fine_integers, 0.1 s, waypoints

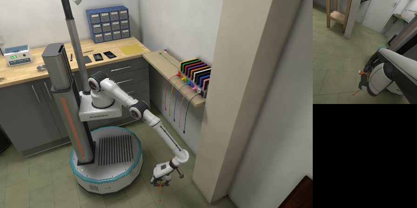R 394 -502 391, -7 -13 -99, -98 17 5, 1, tips 26 50 155, 26 81 157, 9 64 89, -14 61 79, -31 59 72. Base. Camera 241 -1273 1728, 13 78 -61, 98 -18 -1
39402,-50172,39097,19414,-22861,819,124,2648,5044,15510,2622,8149,15683,935,6446,8863,-1398,6105,7933,-3113,5926,7176,0,0,0

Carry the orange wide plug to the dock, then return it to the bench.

39299,-49892,39400,19436,-22861,800,0,2711,5985,15083,2761,7272,15251,938,6449,8854,-1423,6099,7929,-3042,5899,7254,-2,32,0
